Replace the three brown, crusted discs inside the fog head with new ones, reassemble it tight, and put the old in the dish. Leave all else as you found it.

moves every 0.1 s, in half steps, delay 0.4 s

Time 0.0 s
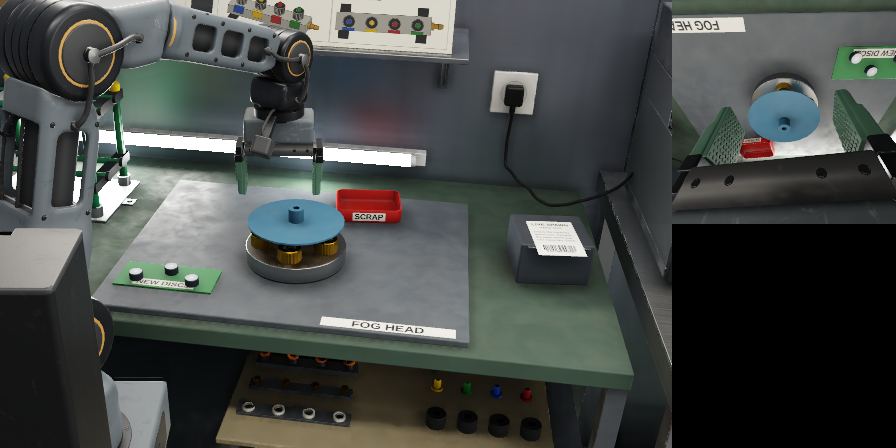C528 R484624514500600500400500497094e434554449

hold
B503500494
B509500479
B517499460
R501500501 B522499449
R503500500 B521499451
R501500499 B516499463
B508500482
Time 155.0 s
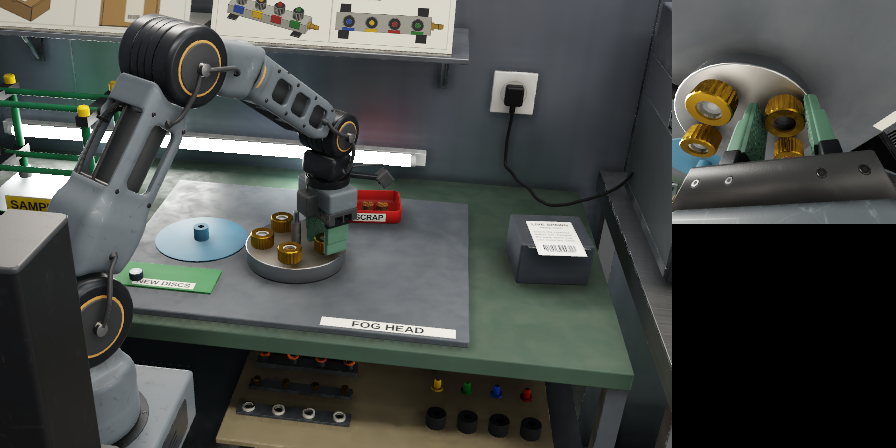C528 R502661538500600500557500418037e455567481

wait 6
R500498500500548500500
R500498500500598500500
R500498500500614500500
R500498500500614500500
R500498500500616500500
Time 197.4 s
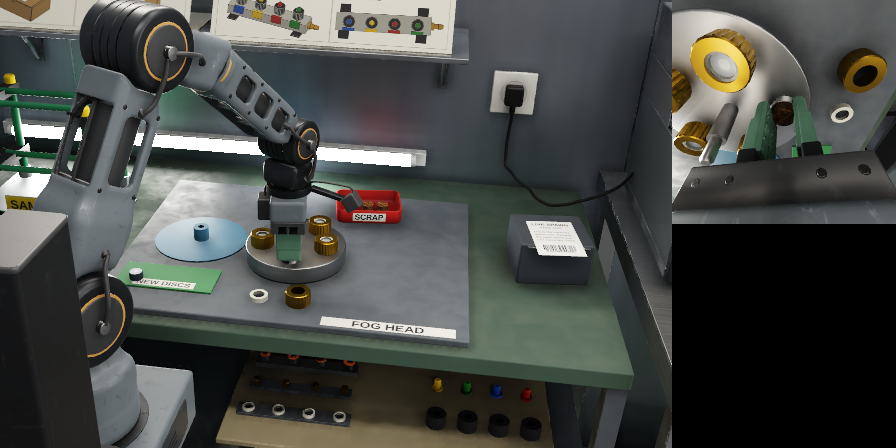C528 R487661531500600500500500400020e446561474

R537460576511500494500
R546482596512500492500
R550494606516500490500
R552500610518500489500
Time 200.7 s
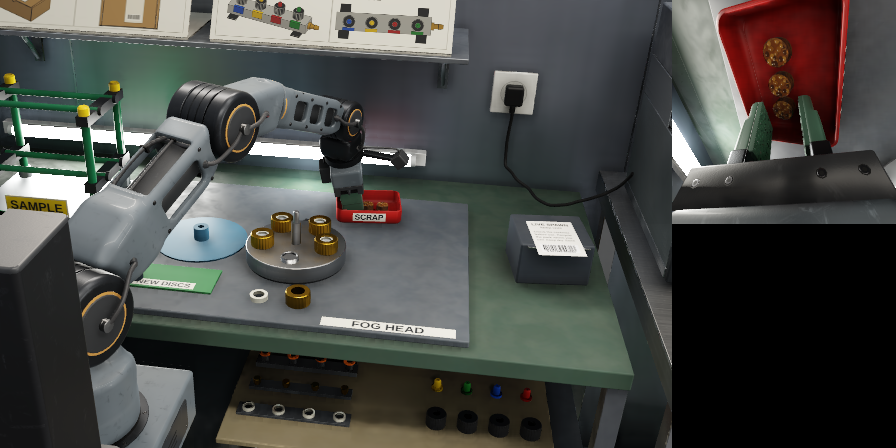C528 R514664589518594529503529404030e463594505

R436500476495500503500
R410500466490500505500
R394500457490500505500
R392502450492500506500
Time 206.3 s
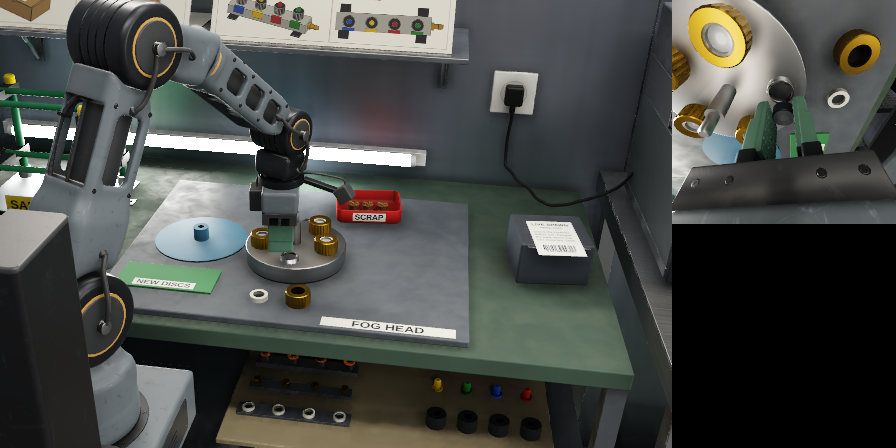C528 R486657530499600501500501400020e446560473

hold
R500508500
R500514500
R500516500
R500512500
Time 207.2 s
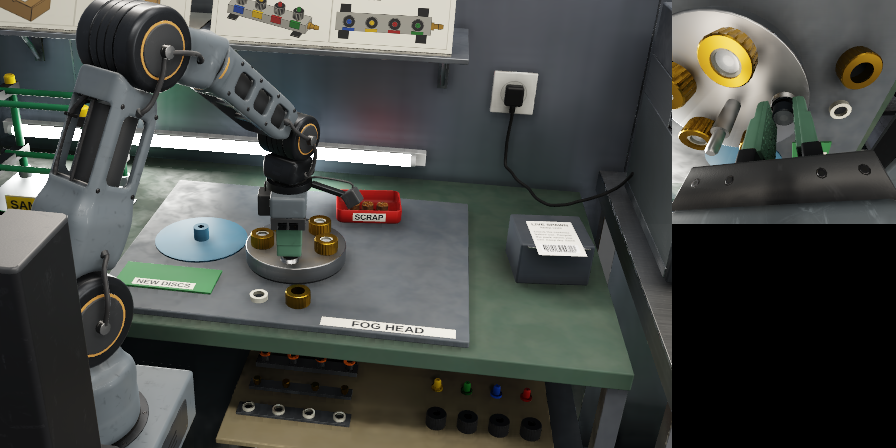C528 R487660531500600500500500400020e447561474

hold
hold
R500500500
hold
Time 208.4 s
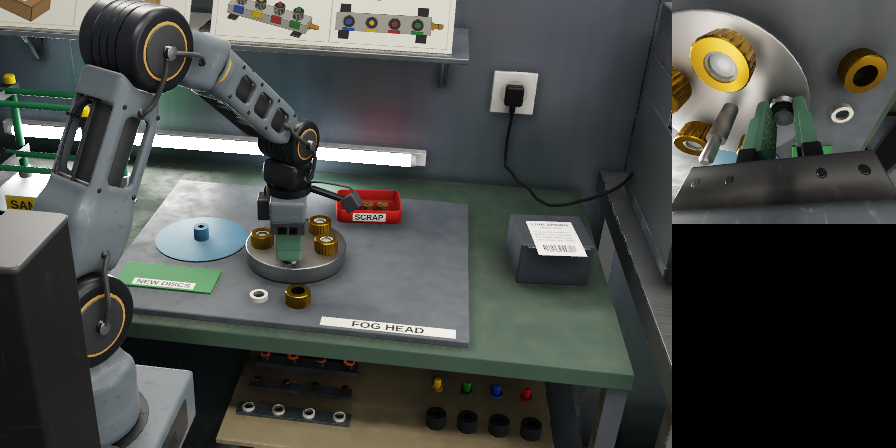C528 R487661531500600500500500400023e447561474

R500494500
R500480500
R497464492500500500505
R484456475
R470464455
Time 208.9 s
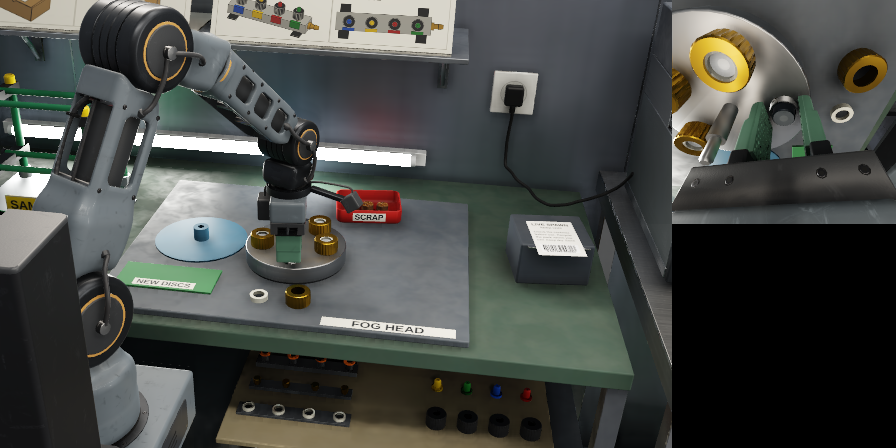C528 R487661530500600500500500400030e447561474

R459492435
R457524430
R467552447
R480560469
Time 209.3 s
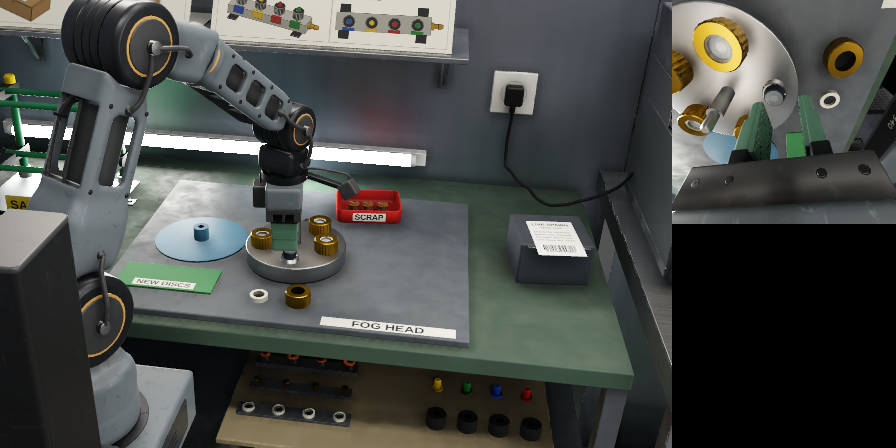C528 R483653525500600501500501400030e441557467

R492550488
R497530497
R500514500
hold
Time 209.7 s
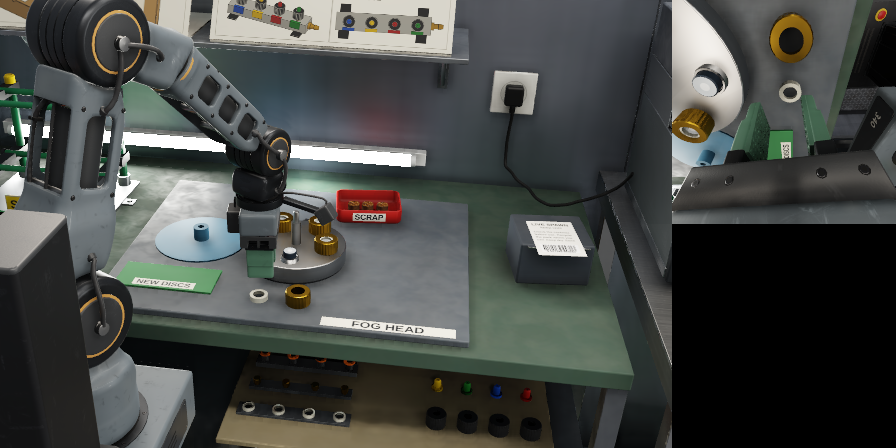C528 R476662514500600501500501400035e438555462

R500500500500502500500
hold
hold
R500506500
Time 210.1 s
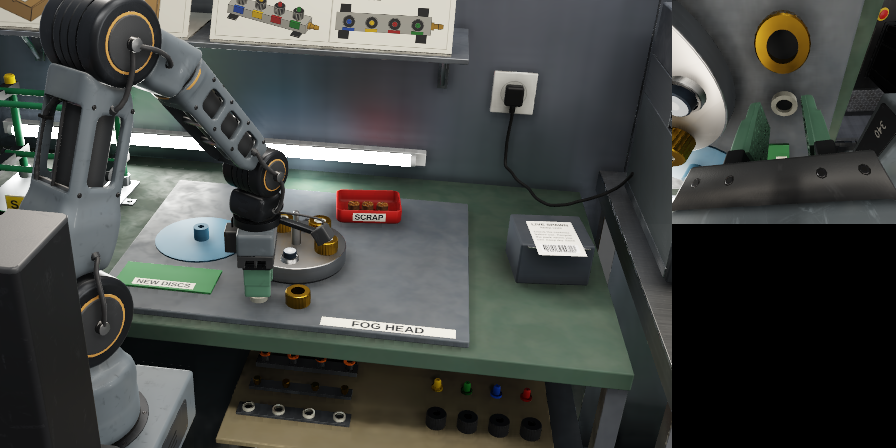C528 R476666513500600500500500400035e440556464

R500514500
R500518500
R500518500
R500514500
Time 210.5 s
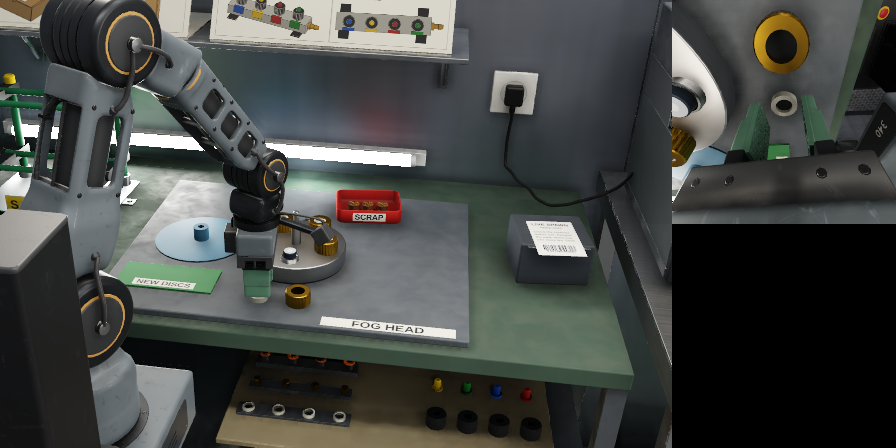C528 R476666513500600500499500400035e440556465

R500508500
R500502500
hold
R500500500500500500485
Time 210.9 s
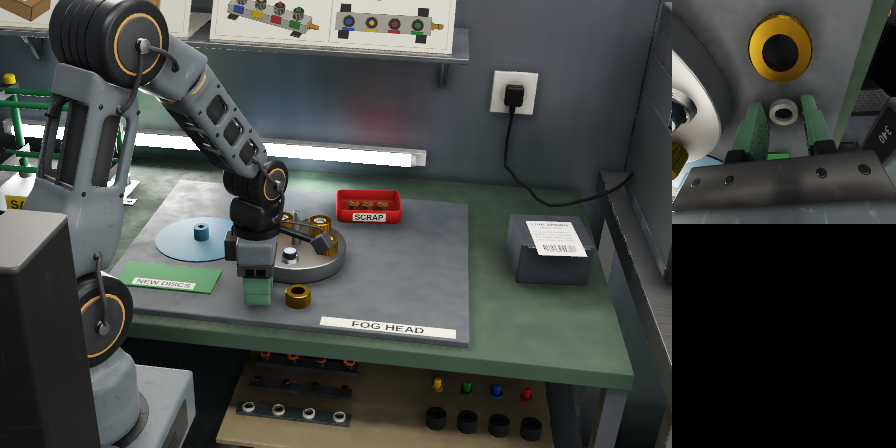C528 R476670513500600500499500400035e442557467

hold
hold
hold
hold
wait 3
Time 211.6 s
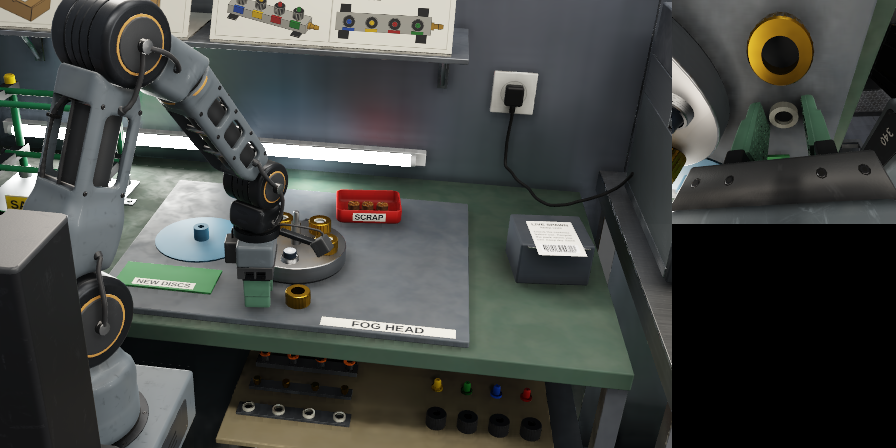C528 R476670513500600500499500400029e442557467

R501484501
R503466505
R513444519
R524434537
R539450559
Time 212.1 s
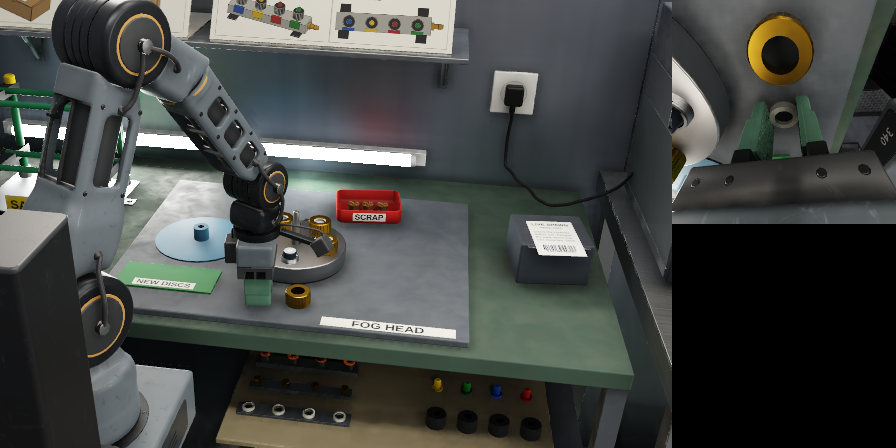C528 R476670513500600500499500400026e442557466

R547474571
R539492561
R524498540
R511500518
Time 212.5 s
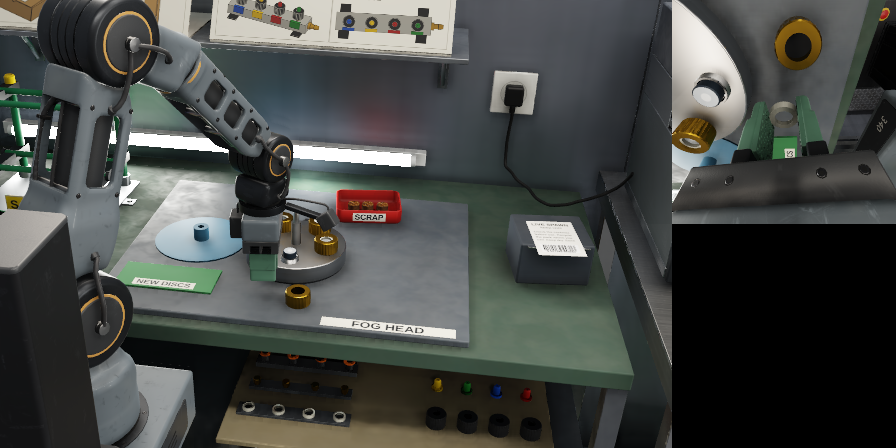C528 R480658519500600501499501400026e441556466

hold
hold
hold
R499508501
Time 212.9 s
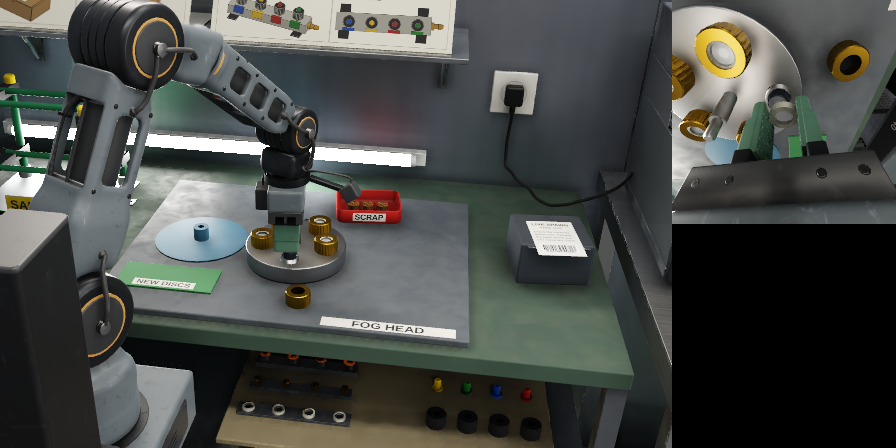C528 R487656530500600500499500400026e445560472

R499514501
R500514500
R500512500
R500510500
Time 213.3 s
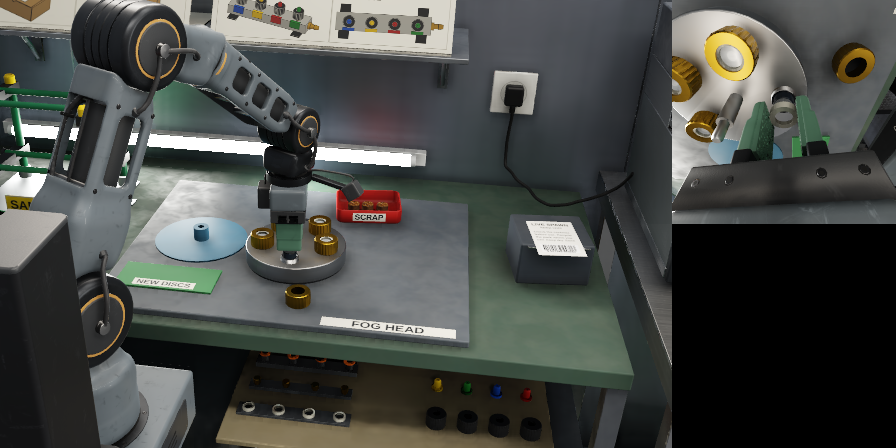C528 R487656530500600501499501400026e446560473

R500508500
R500506500
R500504500
hold
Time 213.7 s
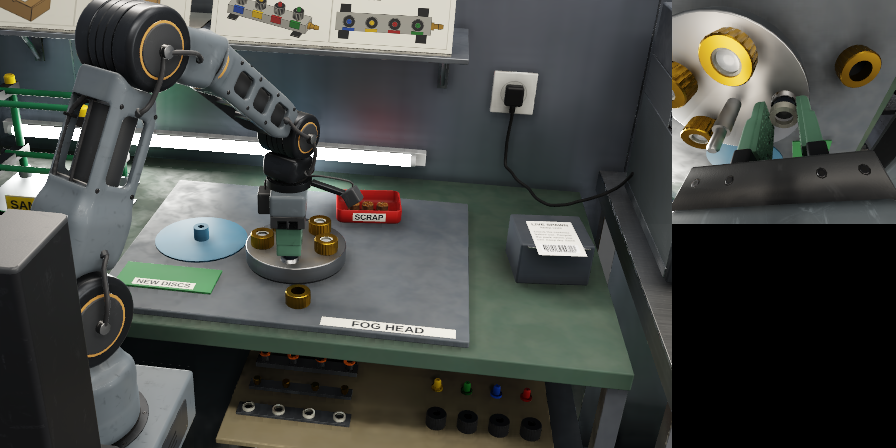C528 R487659531500600500499500400026e446560474

hold
R500500500
hold
hold
hold
R500500500500500500510
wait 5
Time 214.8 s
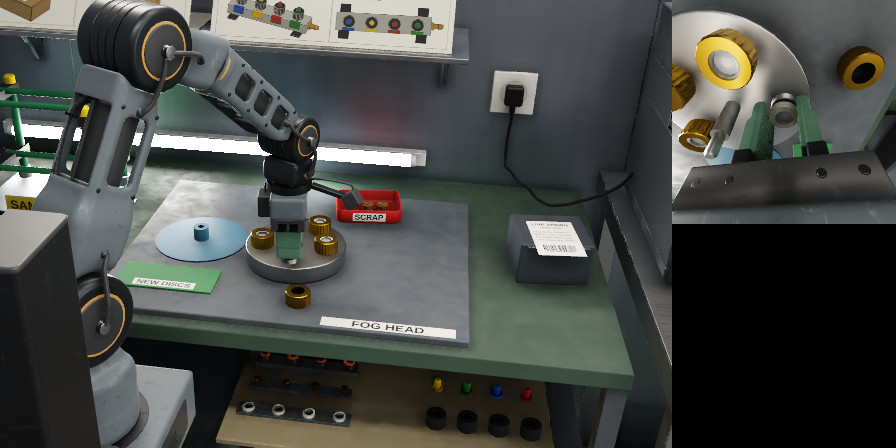C528 R487660531500600500499500400026e447561474

R500496500
R500484500
R500472497500498500510
R502466491500494500500
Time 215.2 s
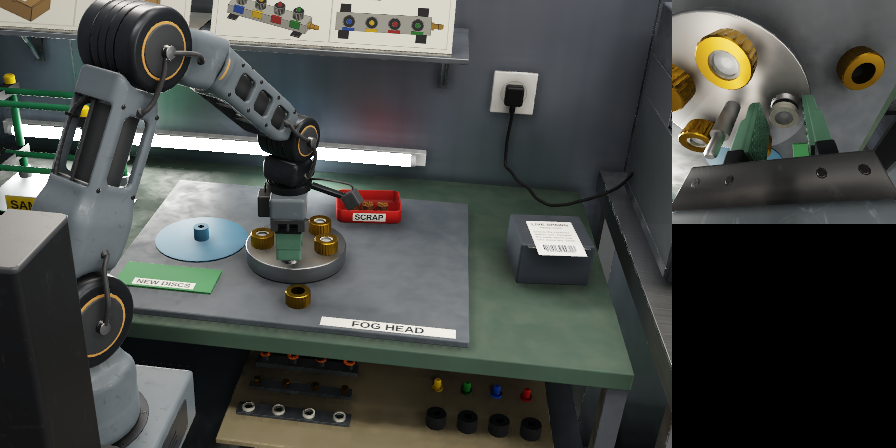C528 R487660531500600500499500400036e447561474

R506472478500486500500
R509488457500472500500
R512510438497462500500
R515532428499456499500
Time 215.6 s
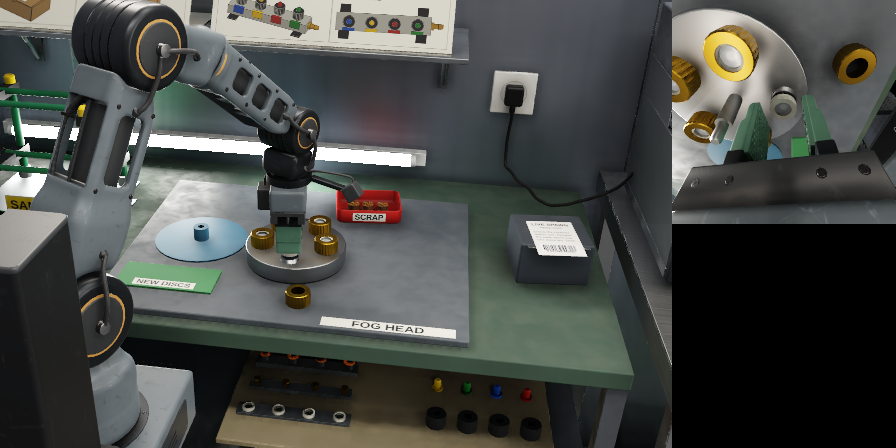C528 R487655530500600500501500400039e445559471

R514542435500458500500
R510538453500468500500
R505526473500482500500
R502512489
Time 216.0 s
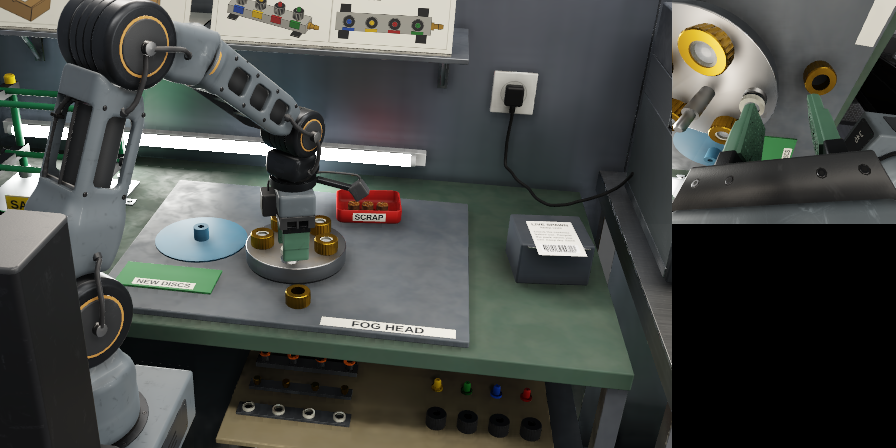C528 R490656518500600500527500404046e444557466

R500502497499498499500
hold
hold
R500512500
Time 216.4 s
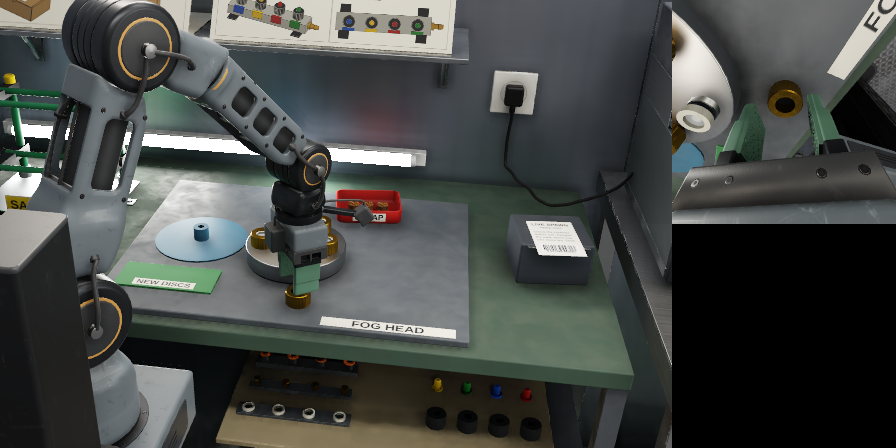C528 R491662511500600501542501409046e445557465

R499522501
R499526501
R501524501
R500518500
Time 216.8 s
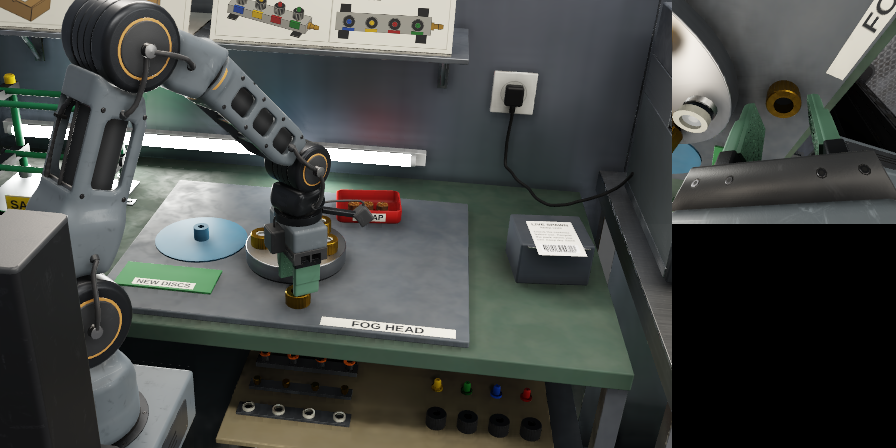C528 R491663511500600500542500409046e446557465

R500510500
R500504500
hold
hold
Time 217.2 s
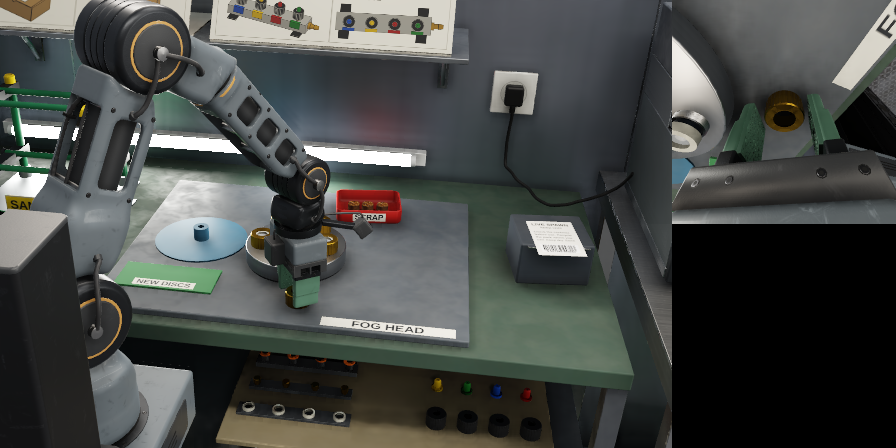C528 R491668511500600500542500409046e448559468

R500500500500500500480
hold
hold
hold
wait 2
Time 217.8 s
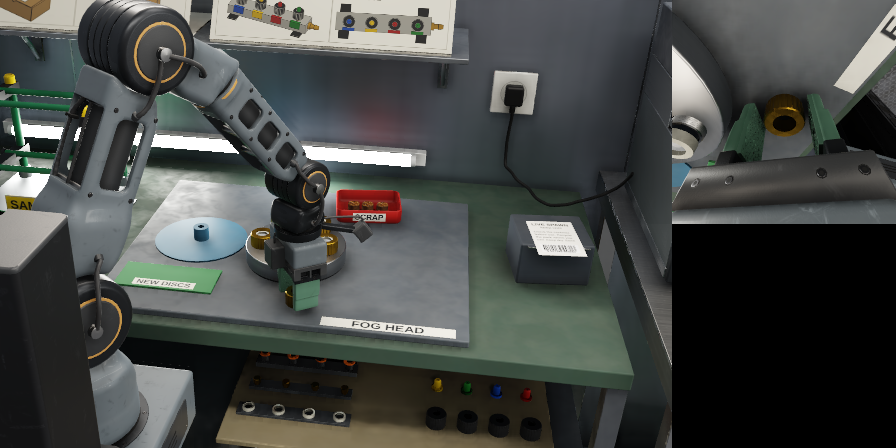C528 R491669511500600500542500409046e448559468

hold
hold
R500484500
R499466504500498500500
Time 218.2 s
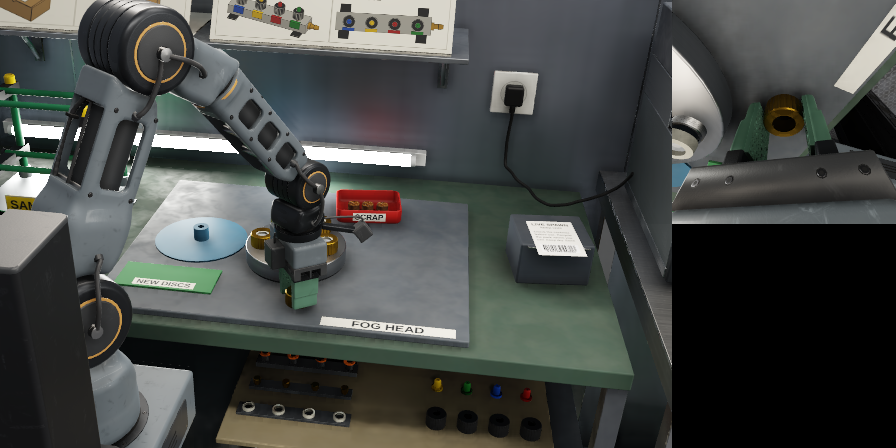C528 R491669511500600500542500409036e448559468

R496442523500492500500
R491430543500484500500
R486444567500476500500
R484470582500470503500
R487494569500476503500
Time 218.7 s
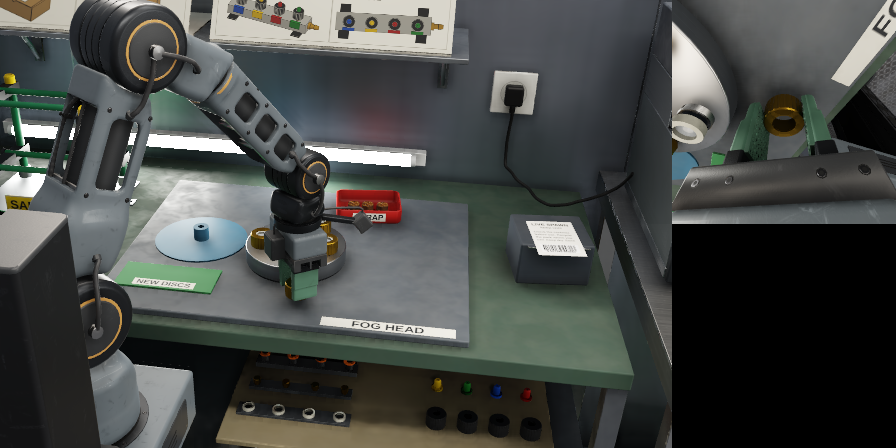C528 R491662513500600500545500411036e445557466

R492504546500484500500
R496506520
hold
R500500500
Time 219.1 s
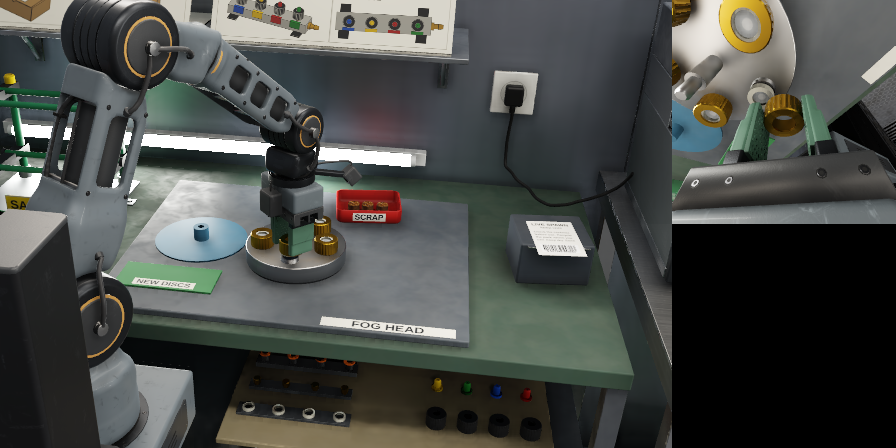C528 R488654528500600499561500421036e445559470

hold
hold
R500504500
R499508499
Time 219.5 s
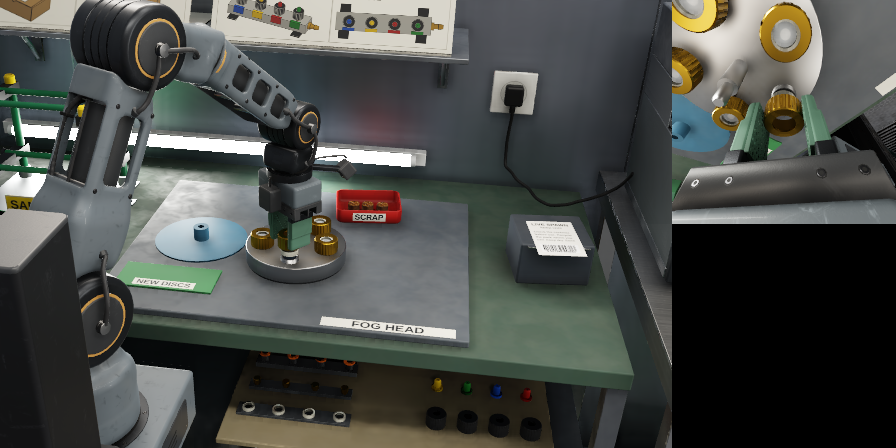C528 R487655531500600500563500423036e445559472

R499512499
R500512500
R501510501
R500510500
R500510500
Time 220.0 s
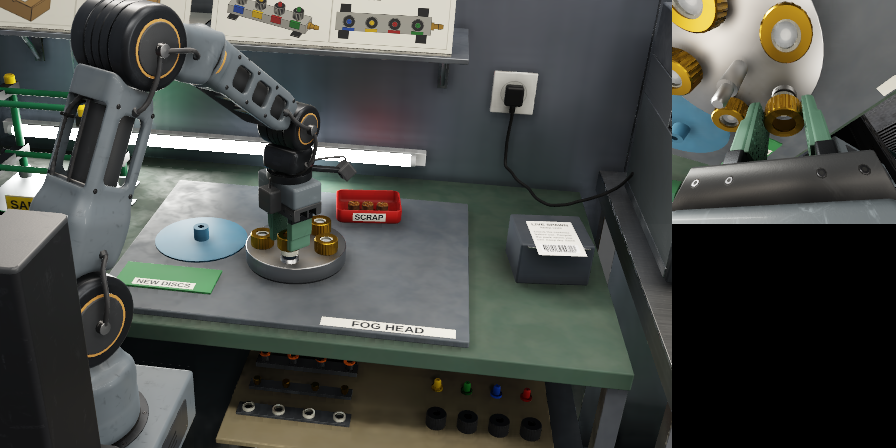C528 R487656531500600500563500423036e446560473

R500510500
R500510500
R500508500
R500500500
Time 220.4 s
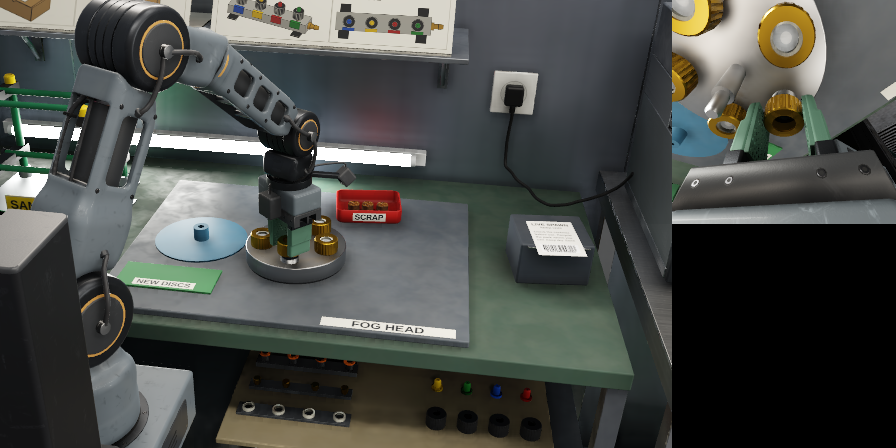C528 R487659531500600500563500423036e446560474

hold
hold
hold
hold
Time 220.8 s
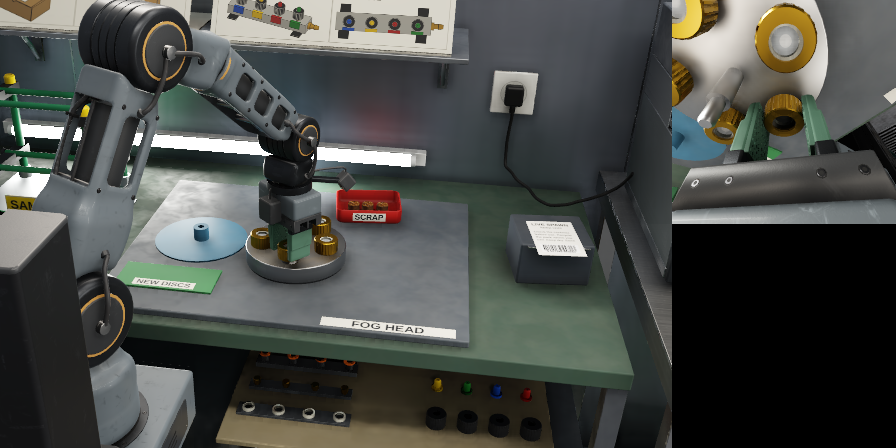C528 R487660531500600500563500422036e447561474

hold
R500500500500502500500
R500502500500508500500
R500502500500518500500
R500502500500532500500
R500502500500566500500
R500502500500596500500
R500502500501610499500
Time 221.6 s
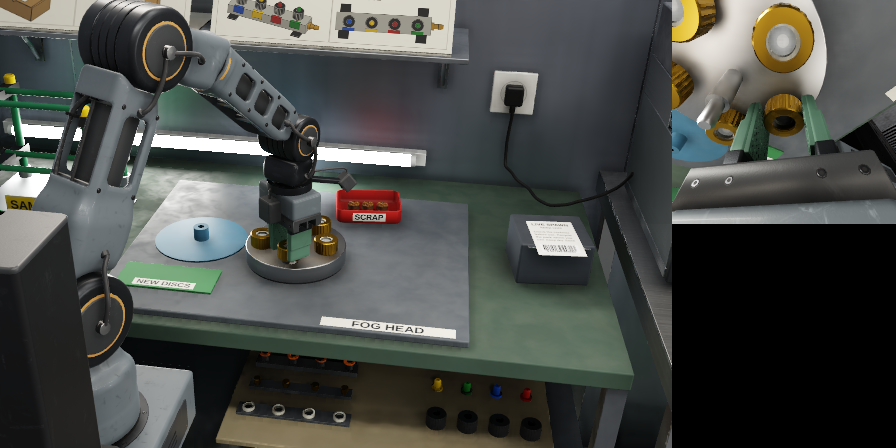C528 R487660531500600500558500418036e447561474

R500502500501614499500
R500502500500614500500
R500502500501612501500
R500502500503612500500
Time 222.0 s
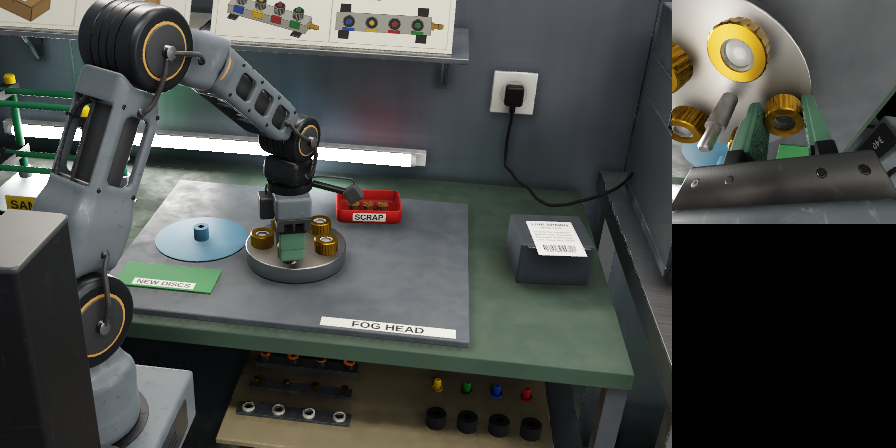C528 R487660530500600500498500400036e447561474

R500502500501614499500
R500502500501614499500
R501502501501612499500
R501502501501612499500
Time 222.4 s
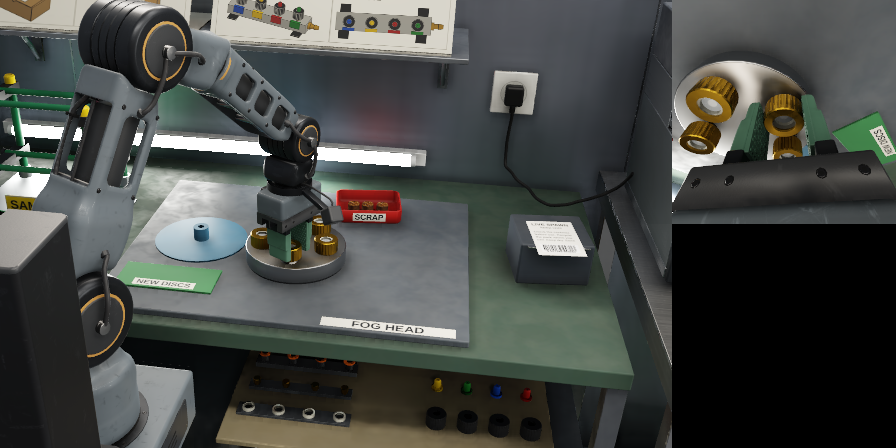C528 R487660530500600500423500436036e447561474

R501502501501614499500
R501502501501614499500
R501502501501614499500
R501502501501614499500
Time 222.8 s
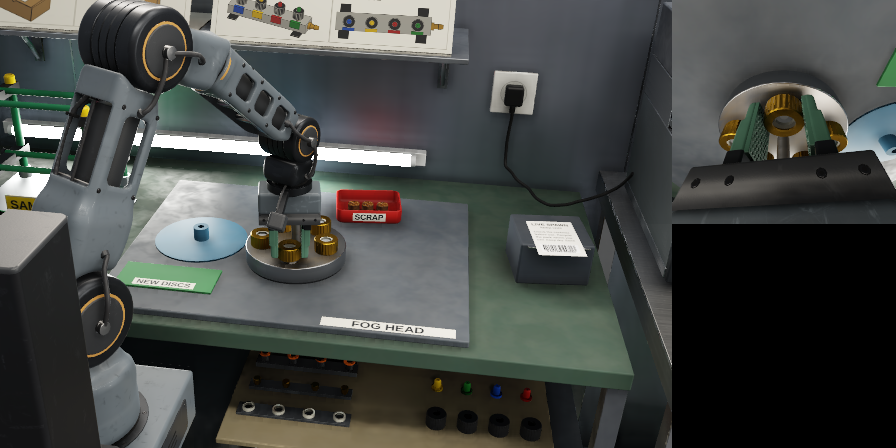C528 R487660530500600500401500516036e447561474

R501502501501612499500
R501502501501612499500
R501502501500614500500
R501502501500614500500
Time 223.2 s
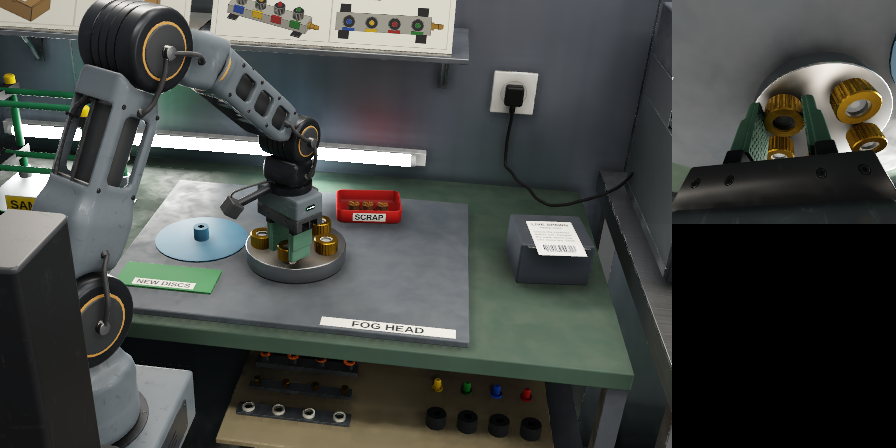C528 R487660530499600500448500585036e447561474

R501502501501612499500
R501502501500612500500
R501502501500614500500
R500502500500614500500
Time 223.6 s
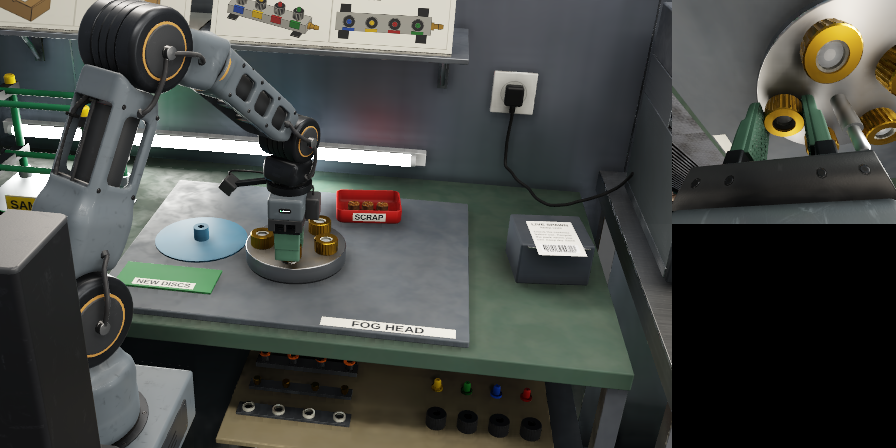C528 R487660531500600500530500595036e447561474

R500502500500612500500
R500502500500612500500
R500502500500606500510
R500502500500572500507
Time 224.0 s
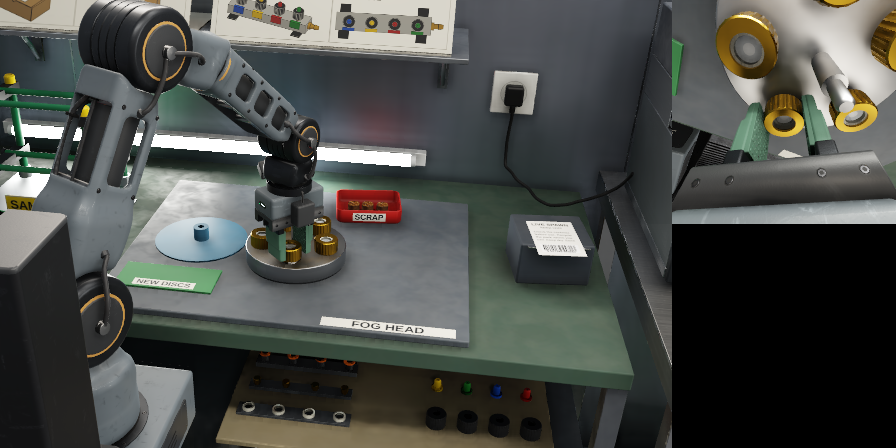C528 R487660531500600500592500540036e447561474

R500502500500524500500
R500502500500460500500
R500500500500410500500
R500498500500390500500
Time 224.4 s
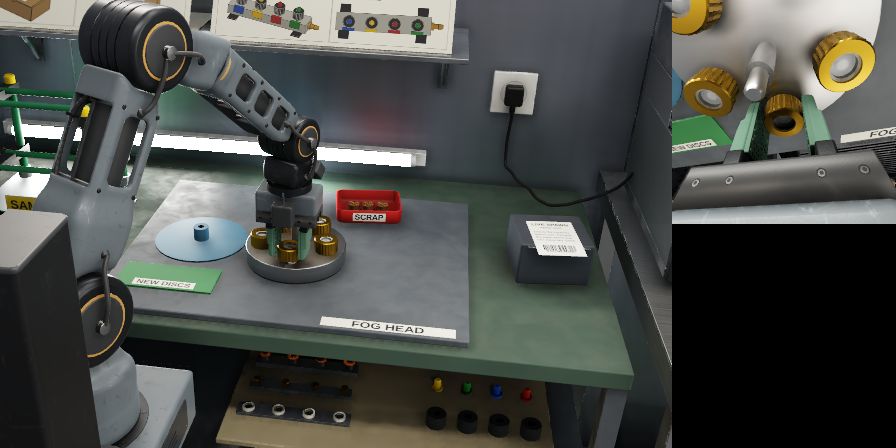C528 R487660531500600500595500469036e447561474

R500498500500384500500
R500500500500384500500
R500500500500382500500
R500500500500384500500
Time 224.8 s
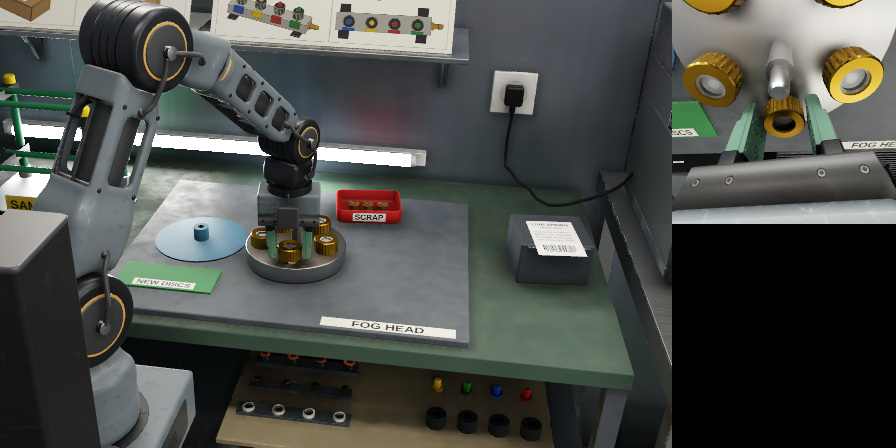C528 R487660531500600500598500521043e447561474

R500500500500384500500
R500500500500384500500
R500500500500384500500
R500500500500386500500
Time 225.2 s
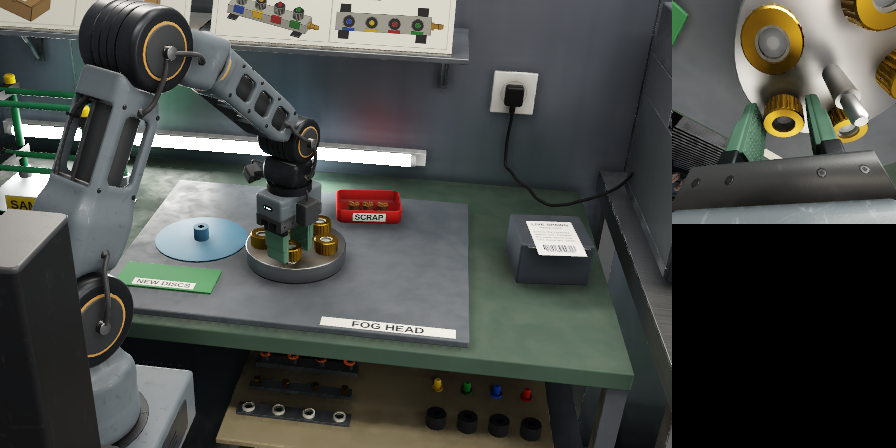C528 R487660531500600500546500589043e447561474

R500500500499384499500
R500500500499384499500
R500500500500384500500
R500500500500384500500
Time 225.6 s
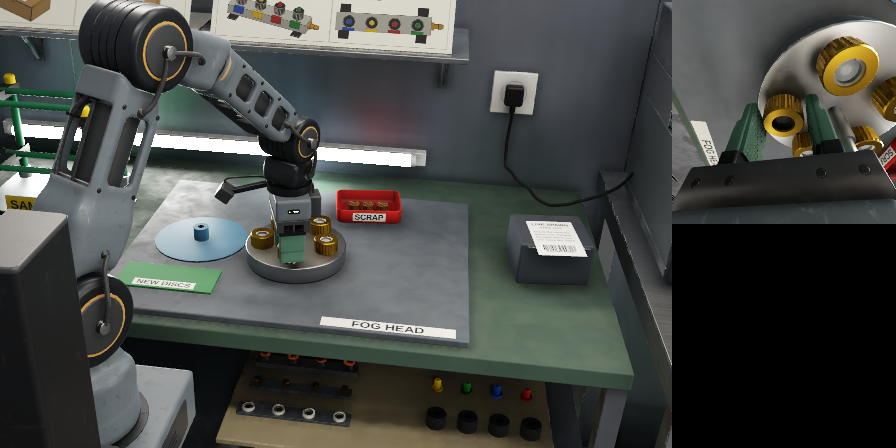C528 R487660531500600500461500592043e447561474

R500500500500384500500
R500500500500386500500
R501500499500384500500
R500500500500384500500
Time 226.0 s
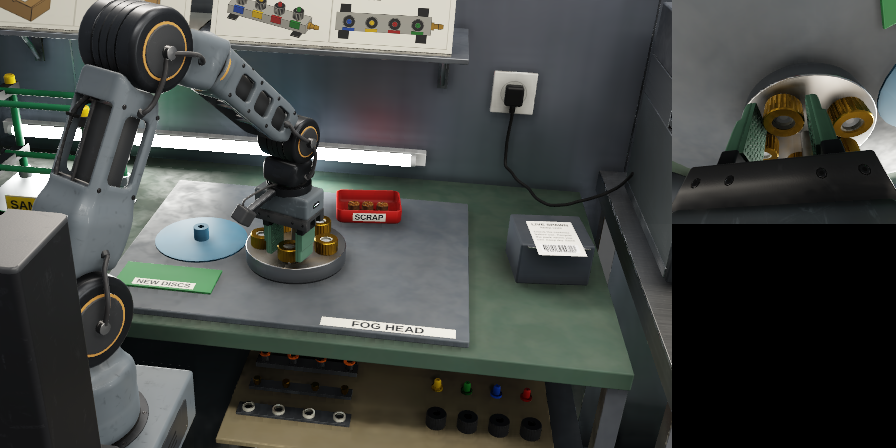C528 R487660531500600500404500528043e447561474

R500500500499384499500
R500500500499384499500
R500500500500384500500
R500500500500384500500
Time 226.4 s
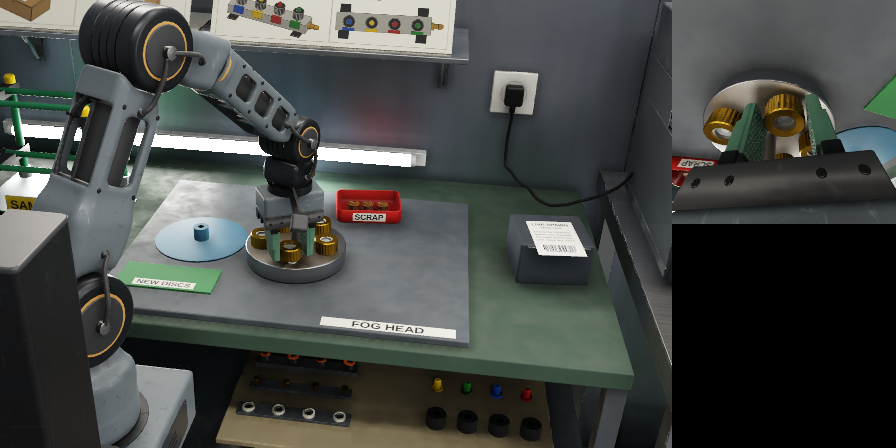C528 R487660531500600500417500444043e447561474

R500500500500384500500
R500500500500384500500
R500500500500390500483
R500500500500428500500
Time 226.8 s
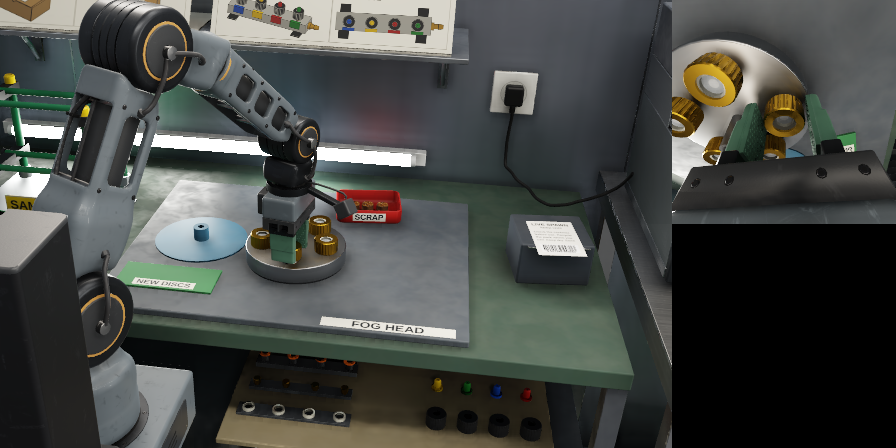C528 R487660530500600500490500401043e447561474

R500500500500468500500
R500500500500490500500
hold
hold
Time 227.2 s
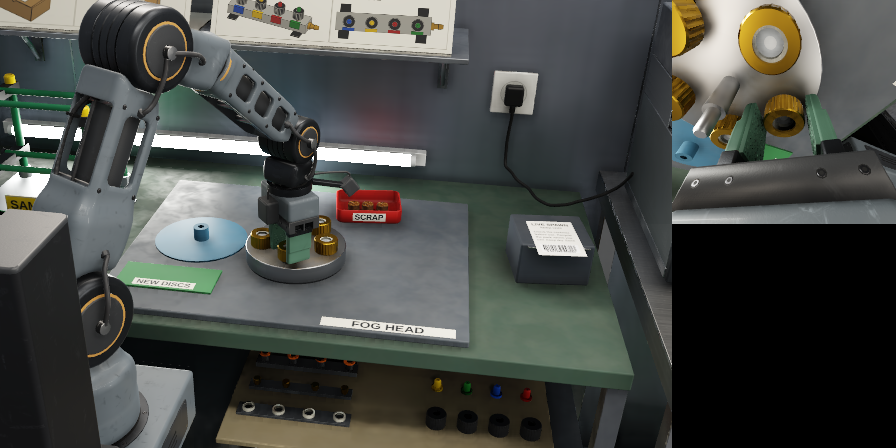C528 R487660531500600500560500420040e447561474

R500500500500500500500
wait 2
R500500500500548500500
R500500500500598500500
R500500500500616500500
R500500500500616500500
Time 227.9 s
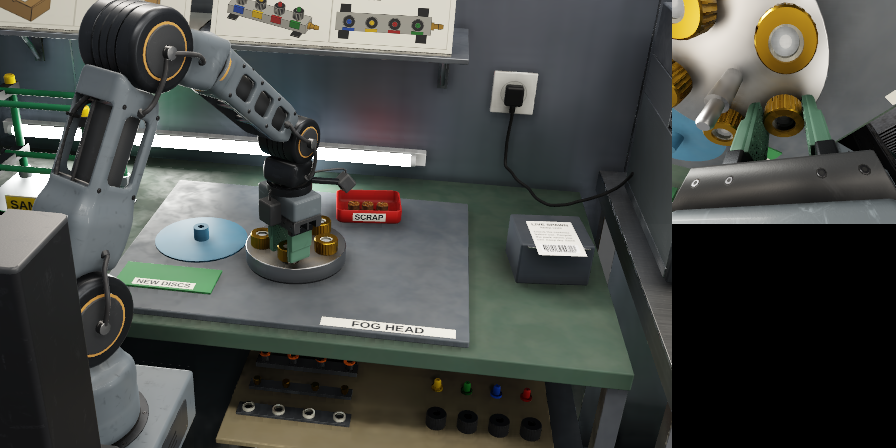C528 R487660531500600500563500423036e447561474

R500500500500614500500
R500500500500614500500
R500500500500616500500
R500500500500616500500
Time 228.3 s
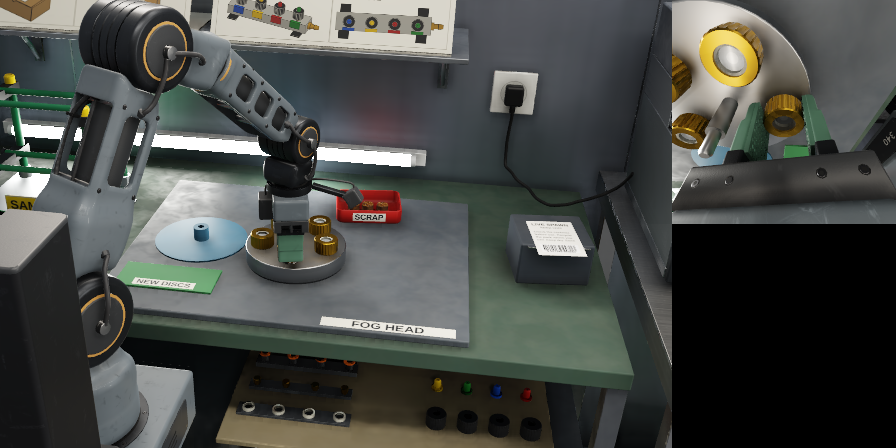C528 R487660530500600500489500401036e447561474

R500500500500616500500
R500500500501616499500
R500500500501616499500
R501500501500618500500
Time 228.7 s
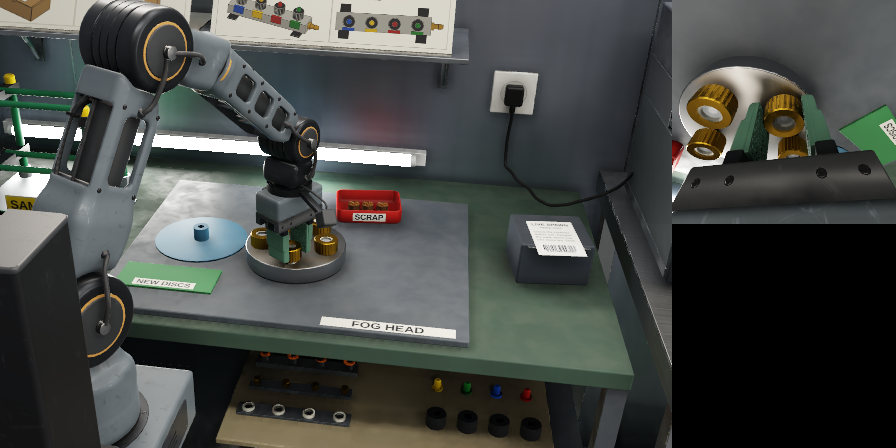C528 R487661530500600500417500445036e447561474

R501500501500616500500
R501500501501614499500
R501500501501616499500
R501500501500616500500
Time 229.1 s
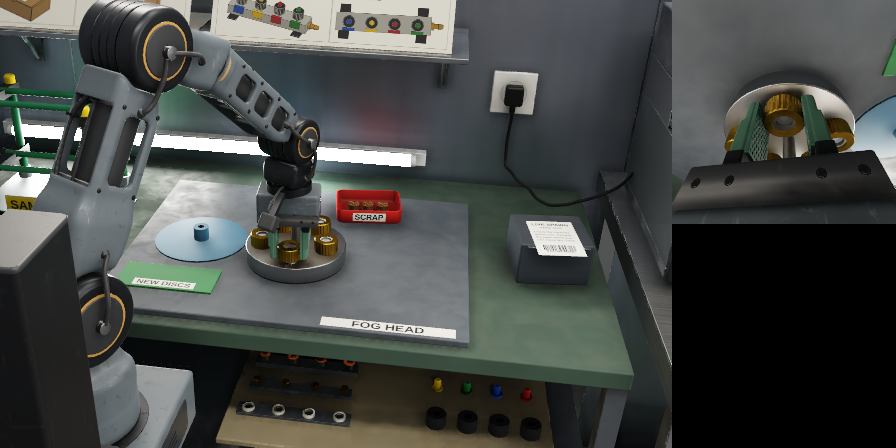C528 R487661530500600500405500530036e447561475

R501500501501616501500
R501500501500616500500
R501500501501616499500
R501500501501616499500
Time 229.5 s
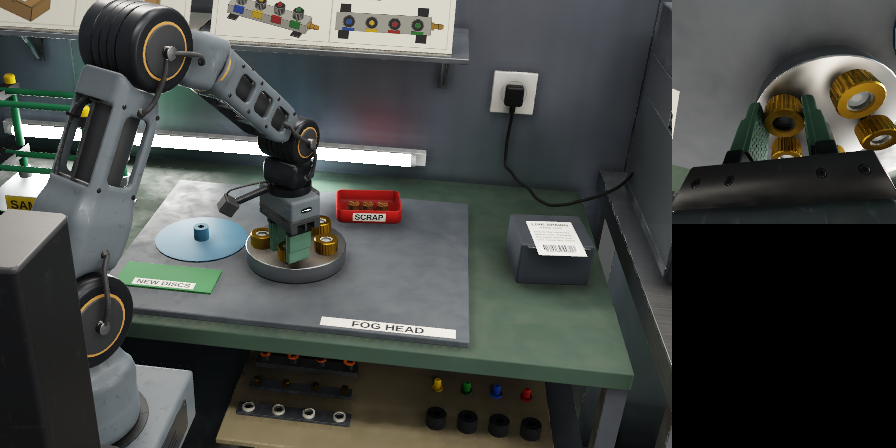C528 R487661530500600500461500592036e447561475

R500500500500616500500
R500500500503616500500
R500500500501616499500
R500500500500616500500
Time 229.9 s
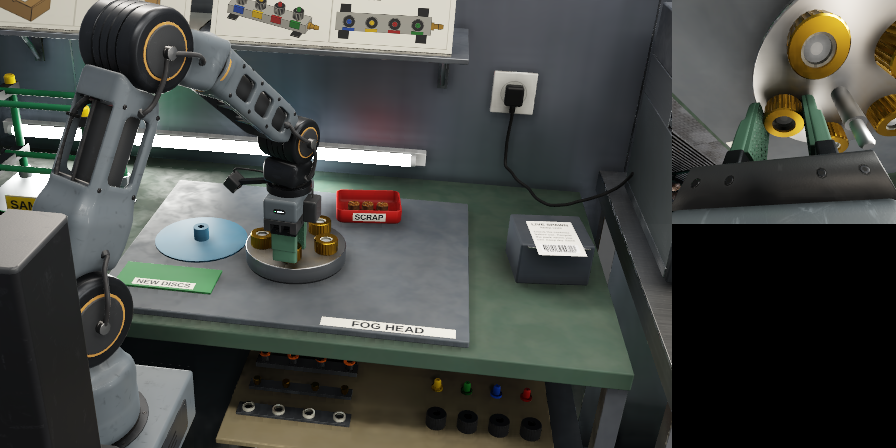C528 R487661530500600500546500589036e447561475

R500500500500616500500
R500500500500610500510
R500500500500572500507
R500500500500526500500
